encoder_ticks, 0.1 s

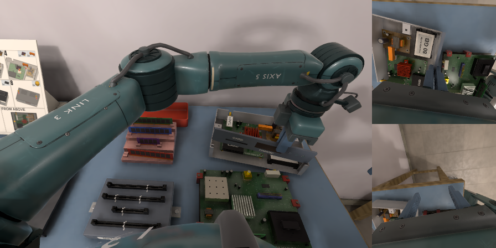R joints 129 79 -124 123 -82 89 -65, 356 -343 112, 1 0 -100, -96 -29 -1, 70. L joints 92 -14 -87 64 -89 94 -13, 430 -151 100, 0 1 -100, -100 1 0, 5. Torso joints 404. Base. Camera 109 19 436, 70 17 -69, 23 -97 0
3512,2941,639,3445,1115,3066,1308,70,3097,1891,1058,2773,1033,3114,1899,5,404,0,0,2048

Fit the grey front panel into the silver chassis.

3512,2941,639,3445,1115,3065,1309,70,3091,1904,1063,2790,1031,3101,1902,0,404,0,0,2048
